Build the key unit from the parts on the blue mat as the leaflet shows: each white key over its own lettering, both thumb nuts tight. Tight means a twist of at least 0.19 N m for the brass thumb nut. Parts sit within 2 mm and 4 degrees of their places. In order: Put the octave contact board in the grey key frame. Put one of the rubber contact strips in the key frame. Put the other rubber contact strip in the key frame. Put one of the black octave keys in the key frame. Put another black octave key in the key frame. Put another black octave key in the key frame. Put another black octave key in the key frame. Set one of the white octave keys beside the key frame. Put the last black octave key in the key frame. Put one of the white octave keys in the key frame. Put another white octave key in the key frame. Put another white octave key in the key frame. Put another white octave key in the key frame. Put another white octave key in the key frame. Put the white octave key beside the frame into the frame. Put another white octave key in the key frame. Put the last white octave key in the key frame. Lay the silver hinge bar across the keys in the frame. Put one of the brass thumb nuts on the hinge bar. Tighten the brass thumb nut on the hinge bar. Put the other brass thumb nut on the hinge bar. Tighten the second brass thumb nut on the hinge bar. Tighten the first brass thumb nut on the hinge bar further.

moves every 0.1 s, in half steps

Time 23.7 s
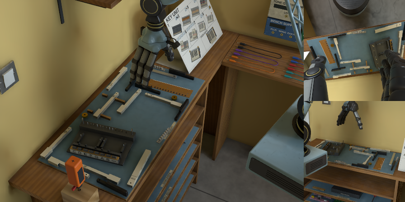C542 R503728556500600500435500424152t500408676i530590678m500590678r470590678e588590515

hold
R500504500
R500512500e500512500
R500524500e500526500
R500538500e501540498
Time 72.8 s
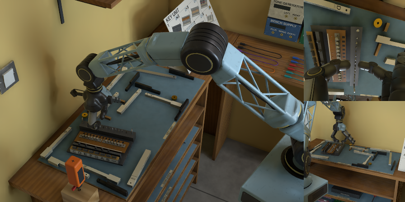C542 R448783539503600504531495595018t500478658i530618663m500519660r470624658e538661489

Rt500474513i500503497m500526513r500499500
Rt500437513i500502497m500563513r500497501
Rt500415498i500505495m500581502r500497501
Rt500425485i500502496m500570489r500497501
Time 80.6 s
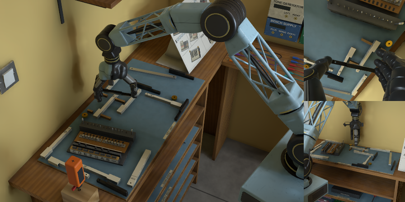C542 R462774569506600502400506498119t500425675i530567678m500567678r470572678e555656522

R474500395474398469500
R473502397468400472500
R474502398464402477500
R473502400459406480500
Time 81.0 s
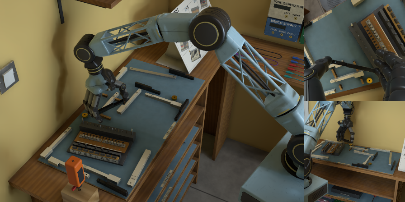C542 R458774551523597493421514440119t500425675i530567678m500567678r470572678e546666524

R476502402458410482500
R478506415458422485500
R482508426462434488500
R486518443468448491500
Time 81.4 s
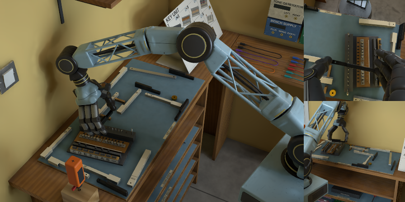C542 R453774532540590484471496404119t500425675i530567678m500567678r470572678e536679525

R490528454474460493500
R492532469481476494500
R496526483489486498500
R498514493
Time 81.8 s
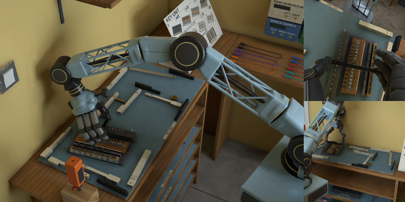C542 R452780527546587481487486402119t500425675i530567678m500567678r470572678e531688525

R500506497
hold
hold
hold
R500502494498500499500
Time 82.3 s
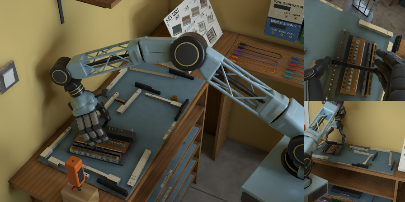C542 R452780526546587481487485402119t500425675i530567678m500567678r470572678e531688525

R499506492497498497500
R499508492
R500510497
R500514500
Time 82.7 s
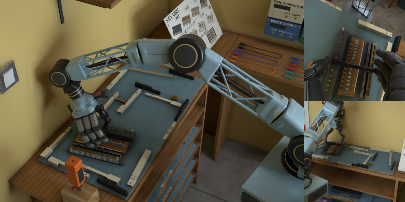C542 R452781525547586480487484402119t500425675i530567678m500567678r470572678e530689524

R500522500
R500520500
R500514500
R500506500499500502500
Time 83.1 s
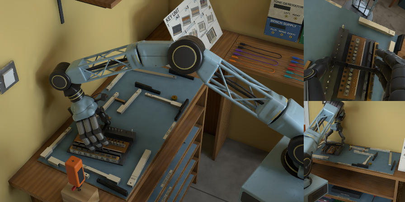C542 R452785525547586480487484402119t500424675i530567678m500567678r470572678e529691525

hold
hold
R502498501
R503498503
